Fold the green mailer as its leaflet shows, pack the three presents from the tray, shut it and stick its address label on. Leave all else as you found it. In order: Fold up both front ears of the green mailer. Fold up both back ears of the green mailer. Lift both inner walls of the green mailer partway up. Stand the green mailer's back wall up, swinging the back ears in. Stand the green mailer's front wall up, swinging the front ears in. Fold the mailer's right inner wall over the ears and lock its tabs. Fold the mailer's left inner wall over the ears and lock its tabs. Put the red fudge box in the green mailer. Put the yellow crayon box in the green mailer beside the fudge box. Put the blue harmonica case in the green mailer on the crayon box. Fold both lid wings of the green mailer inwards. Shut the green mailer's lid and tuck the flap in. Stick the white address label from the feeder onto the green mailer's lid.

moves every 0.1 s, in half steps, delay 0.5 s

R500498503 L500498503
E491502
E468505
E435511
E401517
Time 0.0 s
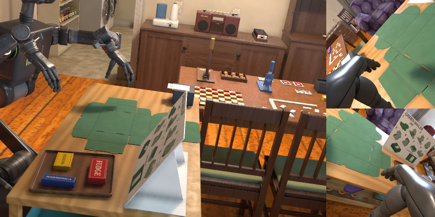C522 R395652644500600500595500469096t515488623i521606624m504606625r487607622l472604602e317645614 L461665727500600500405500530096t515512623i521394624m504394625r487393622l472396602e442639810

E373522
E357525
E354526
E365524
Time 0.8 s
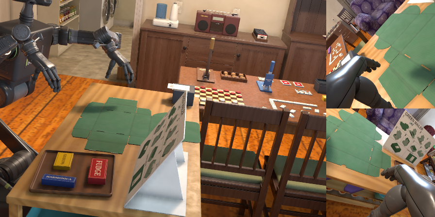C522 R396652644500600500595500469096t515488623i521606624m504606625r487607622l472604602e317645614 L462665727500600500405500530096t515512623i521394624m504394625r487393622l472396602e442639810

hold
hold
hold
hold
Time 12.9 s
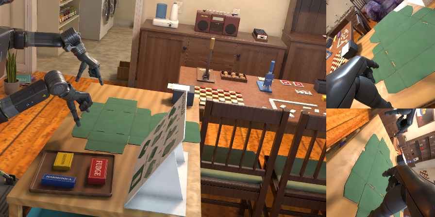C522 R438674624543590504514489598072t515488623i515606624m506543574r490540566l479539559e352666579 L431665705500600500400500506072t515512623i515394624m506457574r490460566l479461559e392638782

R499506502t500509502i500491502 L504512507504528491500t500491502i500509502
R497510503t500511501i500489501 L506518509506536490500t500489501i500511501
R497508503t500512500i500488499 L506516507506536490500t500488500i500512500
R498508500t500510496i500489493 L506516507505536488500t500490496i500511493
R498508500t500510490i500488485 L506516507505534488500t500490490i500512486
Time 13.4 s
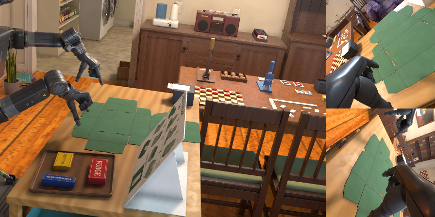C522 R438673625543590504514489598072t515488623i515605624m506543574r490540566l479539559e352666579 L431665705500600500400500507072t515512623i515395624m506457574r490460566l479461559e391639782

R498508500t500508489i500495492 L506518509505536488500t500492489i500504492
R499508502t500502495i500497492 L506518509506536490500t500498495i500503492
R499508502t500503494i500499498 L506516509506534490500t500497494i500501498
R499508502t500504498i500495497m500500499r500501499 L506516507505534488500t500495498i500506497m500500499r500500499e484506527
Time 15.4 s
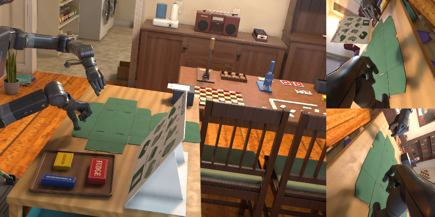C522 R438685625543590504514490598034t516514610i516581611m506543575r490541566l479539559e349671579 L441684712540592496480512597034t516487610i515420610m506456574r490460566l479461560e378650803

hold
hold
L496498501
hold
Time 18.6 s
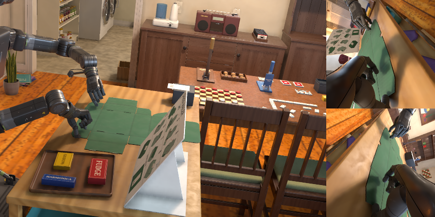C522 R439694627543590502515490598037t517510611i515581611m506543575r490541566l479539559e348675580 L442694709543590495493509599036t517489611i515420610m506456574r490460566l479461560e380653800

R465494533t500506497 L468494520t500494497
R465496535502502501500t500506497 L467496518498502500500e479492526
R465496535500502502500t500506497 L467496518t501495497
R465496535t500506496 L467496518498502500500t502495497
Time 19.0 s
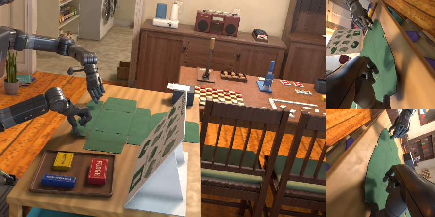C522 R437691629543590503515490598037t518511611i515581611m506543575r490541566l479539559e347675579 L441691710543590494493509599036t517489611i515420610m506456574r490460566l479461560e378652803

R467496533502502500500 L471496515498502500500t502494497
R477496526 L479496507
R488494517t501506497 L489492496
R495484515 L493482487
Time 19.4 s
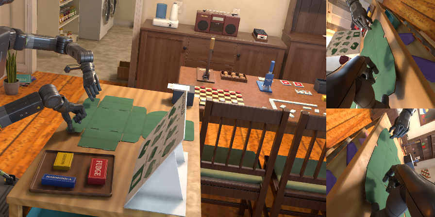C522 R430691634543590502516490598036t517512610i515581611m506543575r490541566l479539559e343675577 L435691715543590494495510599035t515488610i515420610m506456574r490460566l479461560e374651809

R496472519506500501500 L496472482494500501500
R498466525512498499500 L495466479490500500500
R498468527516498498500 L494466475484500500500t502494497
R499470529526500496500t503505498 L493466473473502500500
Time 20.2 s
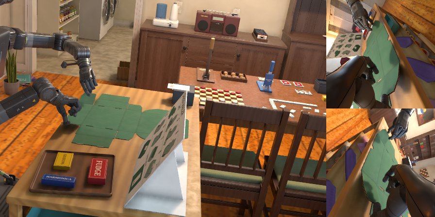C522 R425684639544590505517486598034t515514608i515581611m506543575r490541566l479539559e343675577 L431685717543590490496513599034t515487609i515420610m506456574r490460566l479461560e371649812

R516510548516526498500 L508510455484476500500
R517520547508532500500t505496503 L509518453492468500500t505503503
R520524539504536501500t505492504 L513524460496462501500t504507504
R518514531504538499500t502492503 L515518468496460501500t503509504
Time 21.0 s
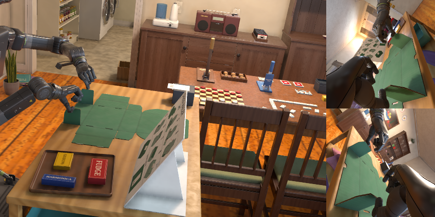C522 R428678654553582523532456584030t518517608i515581611m506543575r490541566l479539559e342683582 L431678703550582471480543588028t518481608i515420610m506456574r490460566l479461560e372659807

R509532519488532509500t499501499 L507532480512466507500t499500499
R507542513481522515500 L505544486520478514500t500499499
R503550503477510522500 L501550498525490519500
R501550498474504527500t501501500 L501548504528498522500t501499500
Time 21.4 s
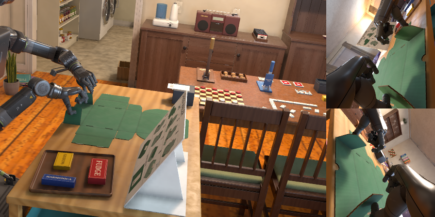C522 R431679658557581508554456572036t518511611i515581611m506543575r490541566l479539559e345690590 L434679698556581485457544579036t518489611i515420610m506456574r490460566l479461560e377669796

R501548496475500526500 L501546506528500524500
R501530498484500518500 L501530504518500516500
Rt502499501 Lt502501501
R501516498t503497502
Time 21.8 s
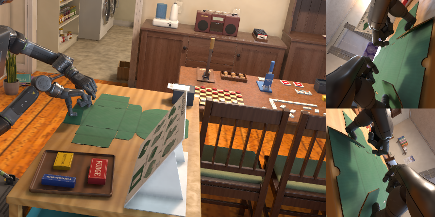C522 R433687661550586489570468564035t516512610i515581611m506543575r490541566l479539559e351693599 L435687695551586505439532572035t517488609i515420610m506456574r490460566l479461560e382672785

R501510498502500500500t504497503 L503508503t503503503
R501482496508500492500t504496503 L501480506492500494500t504503503
R500450492513498487500 L500450508487500487500t504504503
R493434489508496490500t503496503 L495432512489504490500t502503502
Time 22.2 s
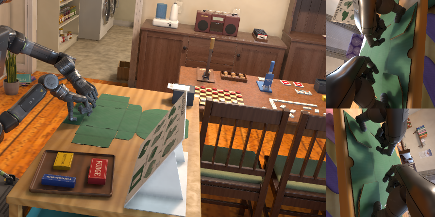C522 R432693660537590476574487566032t515515607i515581611m506543575r490541566l479539559e356690601 L434693696540590519436513576032t515485607i515420610m506456574r490460566l479461560e385669781

R483438488498492499500t501498501 L485438514502508500500
R475462490488488509500t498501500 L477462516514512509500t498500500e513458509
R473480490479484517500t497502499 L475480514522514513500t497499499
R471490491476484520500t497502499 L473490515525516517500t497498499
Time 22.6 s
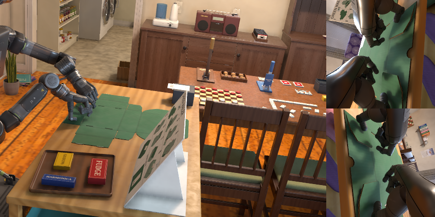C522 R432691659538590478574485566034t518514609i515581611m506543575r490541566l479539559e356690600 L435691697541590517436515575034t518487610i515420610m506456574r490460566l479461560e385669783

R471490489476484520500 L473490515525516519500
R470490487478484520500 L471492517525516517500
R473492480482486519500 L475492523522514515500
R481498463489492513500 L485498541515510511500
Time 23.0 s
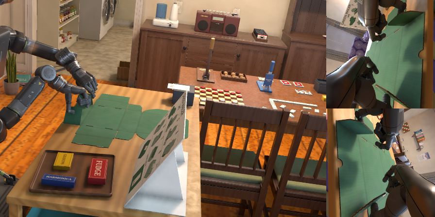C522 R429681657538590478569488571036t518512611i515581611m506543575r490541566l479539559e360684598 L432681700541590518441511580035t518488611i515420610m506456574r490460566l479461560e387661785

R488502451493496506500 L496500552
R494500465 L499502539
R497498486
hold
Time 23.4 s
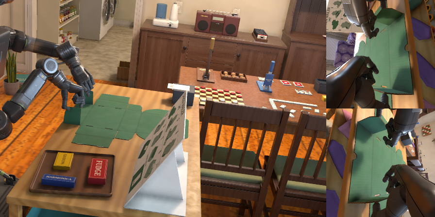C522 R423679654529590467561510579034t515513610i515581611m506543575r490541566l479539559e364677596 L426679703533590529450490586034t515487610i515420610m506456574r490460566l479461560e389655784

hold
hold
hold
R498498492 L498498511
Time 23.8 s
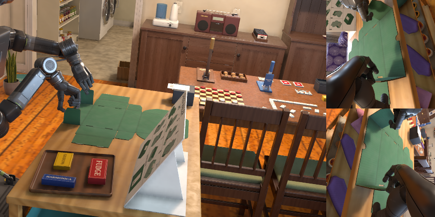C522 R421680646526589464558516580034t515513610i515581611m506543575r490541566l479539559e361676592 L425680711531590532453485587033t515486610i515420610m506456574r490460566l479461560e386655790

R496498482 L498498519
R496498484 L500498516
R497494495 L499494506
R501470504 L500470498
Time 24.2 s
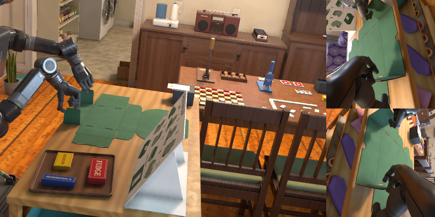C522 R421680646526589464558516580034t515513610i515581611m506543575r490541566l479539559e361676592 L425680711531590532453485587033t515486610i515420610m506456574r490460566l479461560e386655790

R508446506502500500500 L505446495
R537448499507496496500 L537448499493504498500
R569472488513494493500 L571472504486508495500
R594492482516492490500 L596492508484508492500
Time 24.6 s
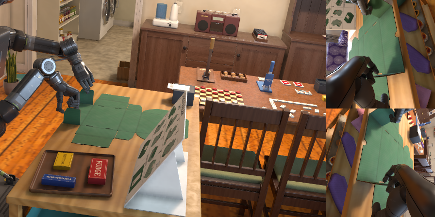C522 R421680643526589464558516580034t515513610i515581611m506543575r490541566l479539559e359676590 L425679714531590532453485587033t515486610i515420610m506456574r490460566l479461560e385655792

R603500482516490488500 L603500508483508490500e497510503
R604504479515490486500 L605504508483510488500e500510498
R600510478513490485500 L601510511485510487500
R597520477508490484500 L599520511488510486500
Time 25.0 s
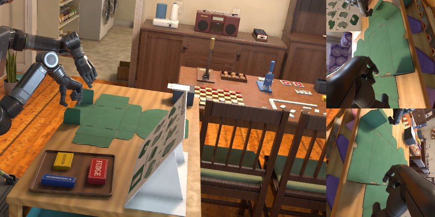C522 R428671643529590469556511582034t515513610i515581611m506543575r490541566l479539559e364672592 L433671713533590528455489589033t515486610i515420610m506456574r490460566l479461560e386652791

R593528476504490483500 L595528512494510485500
R592536474500492484500 L594536513498510482500
R590542472498492482500 L592542515500508482500
R590546474495492481500 L592546515500508482500
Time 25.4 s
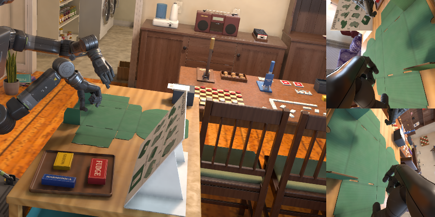C522 R447672640536591479552499586034t515513610i515581611m506543575r490541566l479539559e366672594 L452672714539591516460501592033t515486610i515420610m506456574r490460566l479461560e386653791

R583544476496492482500 L584544515502508483500
R554528483497494488500 L554530510
L519510504501502494500
hold
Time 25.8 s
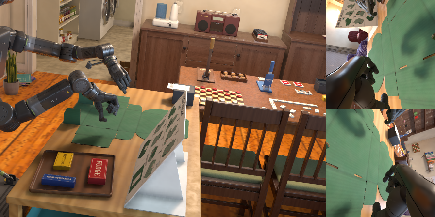C522 R468678634547587484546491589034t515513610i515581611m506543575r490541566l479539559e370672599 L473678717549587510467508594033t515486610i515420610m506456574r490460566l479461560e387657786

L494496501
hold
hold
R500500500
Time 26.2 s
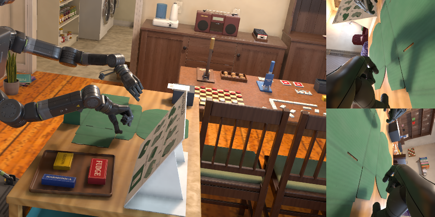C522 R482686630555582486540489591034t515513610i515581611m506543575r490541566l479539559e375670606 L488686719557582508472510595033t515486610i515420610m506456574r490460566l479461560e390659778

R500500500 L500498498
hold
hold
hold
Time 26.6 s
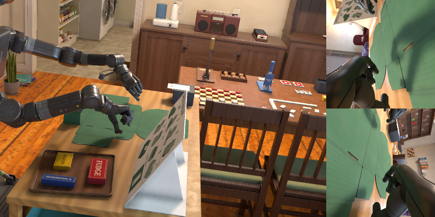C522 R482686630556582485540489591034t515513610i515581611m506543575r490541566l479539559e375670606 L488686719557581508472510595033t515486610i515420610m506456574r490460566l479461560e390660778

R497522503498500499500 L496522499
R495544505 L495546497
R493548506 L495552497
R497528503 L498532499
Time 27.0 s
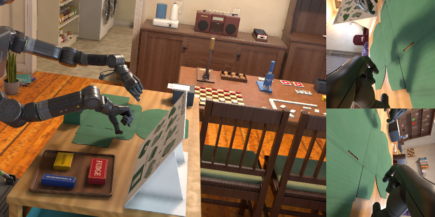C522 R482686630556582485540489591034t515513610i515581611m506543575r490541566l479539559e375670606 L488686719557581508472510595033t515486610i515420610m506456574r490460566l479461560e390660778

R498514507 L496512493
R499508513t501500500 L495506487500502500500
R500506518 L498504482
R501504520 L498504484t502501500
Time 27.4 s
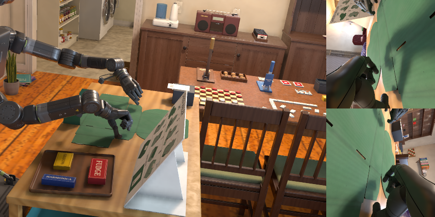C522 R482693631556581484540490591034t515513610i515581611m506543575r490541566l479539559e373673606 L488693719557581508472510595033t515486610i515420610m506456574r490460566l479461560e389663777

Rt504499501 Lt503501500
hold
R500500508t505502500 L499498494t505499500
R500494508t506502499 L496492493
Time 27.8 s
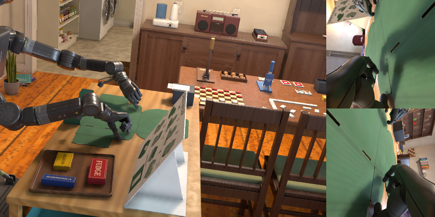C522 R482694632556581484540490591034t513514609i515581611m506543575r490541566l479539559e373674607 L487695717558581508473510596033t513486609i515420610m506456574r490460566l479461560e389664776

R498484511 L496482493t505498500
R497472513t505503499 L496470491t505497499e504482501
R497460515t504504498 L495458487
R496458519503500497500 L494456483496500499500
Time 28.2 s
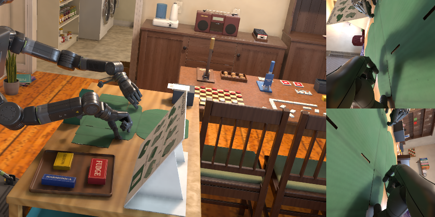C522 R482694633556581484540490591036t512512610i515581611m506543575r490541566l479539559e374674608 L487695716558581508473510596035t513488609i515420610m506456574r490460566l479461560e389664775

R497462523507500496500t503505497 L493462479491500498500t502495497
R498464525513500495500t503505497 L494464475487500497500
R499466529521500493500t503506497 L493464471478500495500t503494497
R500470533528500489500 L493468469470500493500t504494497
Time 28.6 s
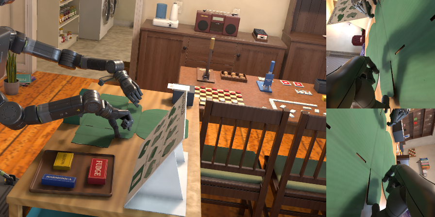C522 R482690634556581484540490591037t516511611i515581611m506543575r490541566l479539559e374672607 L488690716558581508473510596037t516490611i515420610m506456574r490460566l479461560e390661776

R500476535532500488500 L494476468465500492500
R500480533534502488500t504503499 L496480468465498490500
R503492540528508489500t504501500 L498490459471492492500
R509500547520516491500t504500501 L503498452480484494500t504500501
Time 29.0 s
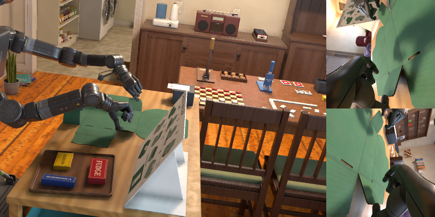C522 R482683636559580488540484590035t515512609i515581611m506543575r490541566l479539559e375671607 L487683713559580504473515595036t515489610i515420610m506456574r490460566l479461560e390660776

R512494549511526493500t502499502 L502494450488476495500t502501501
R509498545503532497500t501499502 L501498454495468497500t501501502
R508504543500536498500t500499502 L502504458500464498500t499501502
R509514537498536500500t498500501 L503512462502464501500
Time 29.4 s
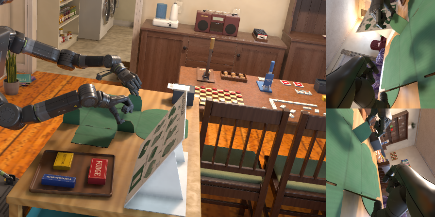C522 R483678643565575505539461583031t518516607i515581611m506543575r490541566l479539559e373677609 L487678706564575486472539588031t518484607i515420610m506456574r490460566l479461560e388666777

R507526531493532506500e509510547 L505524468507468504500t498500501
R506536525488526511500t498500500e514494534 L505536476513474509500t498500500
R505544513481516517500t498500500 L504546489520484514500
R503548503477506524500t499499500 L501548498525492519500t499501500
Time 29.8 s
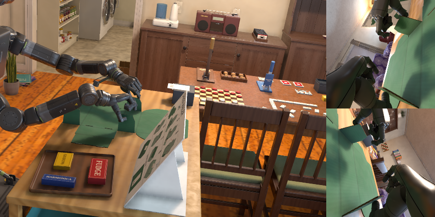C522 R486678652568573494554456571033t519514609i515581611m506543575r490541566l479539559e373682617 L488678696568573496456544578033t519486609i515420610m506456574r490460566l479461560e389670768

R501550498474502527500 L501550504530498524500
R499546496475500526500 L501546504528500522500
R499528496485500516500 L499528504518500514500
R499518496t502497501 Lt502502501
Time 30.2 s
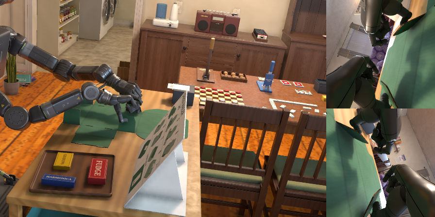C522 R487685657560577477569465563033t516514609i515581611m506543575r490541566l479539559e375682624 L489685692562577514440535572033t516486609i515420610m506456574r490460566l479461560e389672755

Rt504496502 Lt504504502
R499506496t505495503 L501506506498500500500t505505502
R499478494507500494500t506495503 L500476508490500494500t506505503
R498448490514500488500t506494503 L498446511485500489500t506506503
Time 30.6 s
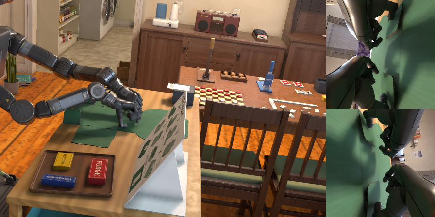C522 R487693656547581464574487566031t513516608i515581611m506543575r490541566l479539559e379676628 L489693693551581529436513576031t513484608i515420610m506456574r490460566l479461560e392666748

R493432487508496490500 L495432514492502492500t504504502
R489436488498492499500 L491438514502506500500
R487460487488488509500t498501500 L489458513514512507500t499499500
R485482489481486517500t497503499 L487480513522516513500t497497499
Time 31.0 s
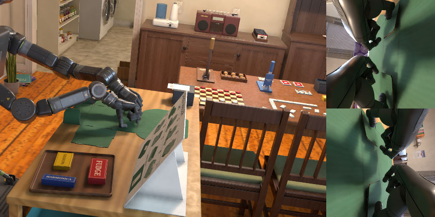C522 R487692656547581464574487566033t515514609i515581611m506543575r490541566l479539559e379676627 L489692693551581528436514576033t515486609i515420610m506456574r490460566l479461560e392666749

R485490489477484522500 L487490513525516517500
R485488489477484522500 L487490513525516519500t498498499
R485488487478484520500 L486490518525516517500
R485492479481486517500 L487492524522514515500
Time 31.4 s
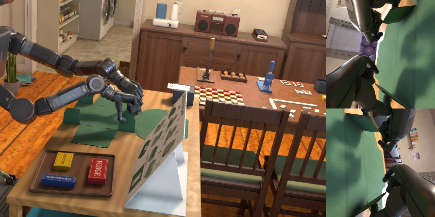C522 R486681653549580467570486570037t518511611i515581611m506543575r490541566l479539559e380673623 L488681696553580526440514579037t518490611i515420610m506456574r490460566l479461560e393663753

R487496462486490512500 L493496541515510511500
R492500448 L498500552
R493502454 L500502551e499502537
R494500468 L500500535
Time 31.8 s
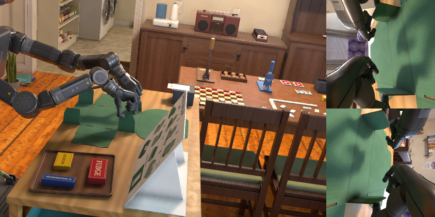C522 R483679650542581458562508578034t516513610i515581611m506543575r490541566l479539559e383665623 L486679699547581535449492586034t515487610i515420610m506456574r490460566l479461560e395656752

R497498486 L498498517
R499492494 L497494505
R499466502 L498468499
R495442503502500500500 L495440497498498499500
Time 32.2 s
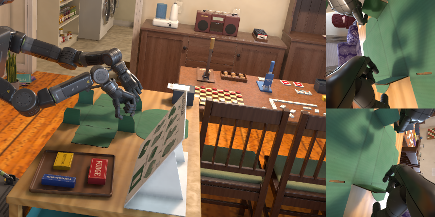C522 R481679642539580455558516580034t516513610i515581611m506543575r490541566l479539559e383663620 L485679707545581538454484587034t515487610i515420610m506456574r490460566l479461560e395654755

R481446488510504491500 L483444514488496493500
R465466467521508485500 L470466538476492487500
R454490455528510487500 L462492554473490490500
R457498457527508492500 L463498552474492496500
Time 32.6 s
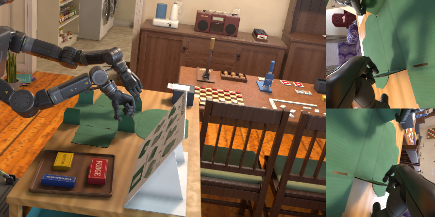C522 R481677639539580455558516580034t516513610i515581611m506543575r490541566l479539559e383663618 L485678710545581538454484587034t515487610i515420610m506456574r490460566l479461560e395653758

R472502470516504498500 L475502535484496500500
hold
hold
R498500500500500500500
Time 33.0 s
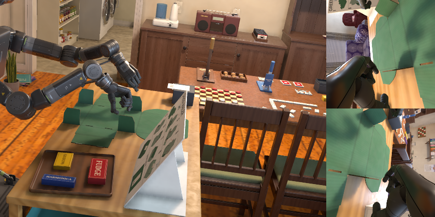C522 R475670635544582464562501578034t516513610i515581611m506543575r490541566l479539559e378667610 L481670716549582530449499586034t515487610i515420610m506456574r490460566l479461560e393657770

hold
hold
hold
hold
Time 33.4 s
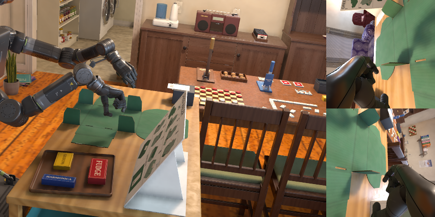C522 R472670631544584469564495577034t516513610i515581611m506543575r490541566l479539559e375670606 L478670720548584524447506585034t515487610i515420610m506456574r490460566l479461560e390661776

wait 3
R480508478510500508500 L486510526490502511500
R465522455521498518500 L471524552480502521500
R455532441526496525500 L465532568476502528500
R457532442527496528500 L464532566476504530500
R457534440528496530500 L466534566477504532500
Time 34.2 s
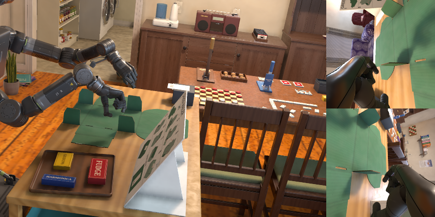C522 R472670631544584469564495577034t516513610i515581611m506543575r490541566l479539559e375670606 L478670720548584525447505585034t515487610i515420610m506456574r490460566l479461560e390661775

R459536440525496529500 L466536566477504532500
R457536440525496529500 L466538566479504532500
R460532444525496527500 L469534561480504529500
R473520465516496517500 L479520540486504520500
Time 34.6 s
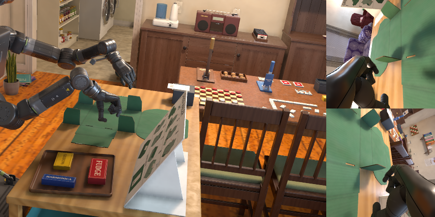C522 R465676622533593483563492577034t516513610i515581611m506543575r490541566l479539559e370672600 L472676729535593512448508585034t515487610i515420610m506456574r490460566l479461560e385665784

R489506488
hold
hold
hold
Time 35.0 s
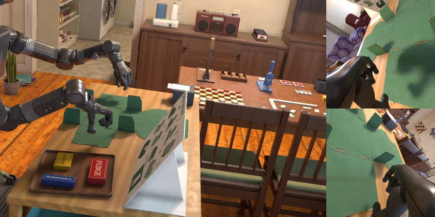C522 R457683612516599499563491577034t516513610i515581611m506543575r490541566l479539559e368671596 L466683740516599498448510585034t515487610i515420610m506456574r490460566l479461560e382667790

R499524502500502502500 L500526500
R499548506 L500550500500500502500
R499552506 L500554498
R499534504 L499532496
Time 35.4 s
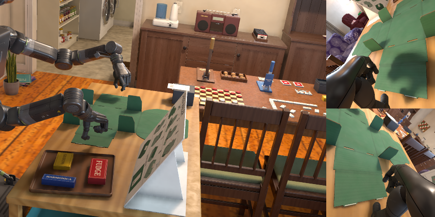C522 R453686608508599507562490578034t516513610i515581611m506543575r490541566l479539559e367670595 L463686745507599492449511585034t515487610i515420610m506456574r490460566l479461560e380668792

R498516509 L496514493
R497504515 L495504487
R499502521 L497504480
R501502520 L499502478
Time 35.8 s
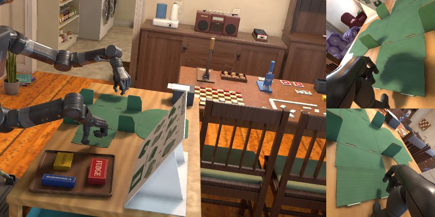C522 R454693609507600507563490577034t516513610i515581611m506543575r490541566l479539559e366673596 L463694745506600492449510585034t515487610i515420610m506456574r490460566l479461560e379671791

R499502515 Lt502501501
R500502510
R500500508t503501500 L498500492
R500492508 L496492493t504499500
